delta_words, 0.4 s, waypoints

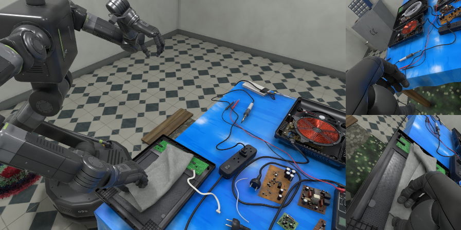R -141 642 426, 4 100 4, 68 -6 73, 24, tips 15 27 124, 21 66 125, 4 66 125, -12 66 122, -27 68 109. L -85 387 887, 16 99 -5, -96 17 24, 28, tips 15 -25 124, 21 -68 125, 4 -68 125, -12 -69 122, -28 -71 109. Camera 667, 0 63 78, 100 0 0

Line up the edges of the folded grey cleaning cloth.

R away 2 ccw 1 close 10t500506500i500495500m500495500r500495500l500496500 L right 0 tipaway 0t500500500m500499500r500500500l500500501
